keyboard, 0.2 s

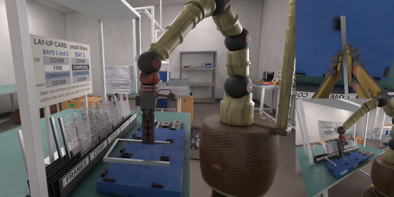R -1 272 687, -3 100 4, -13 4 -99, 8. Base. Camera 1152, 0 17 98, 100 2 0

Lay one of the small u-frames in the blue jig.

> d2 f26 w3 k2 e4 l1 x2
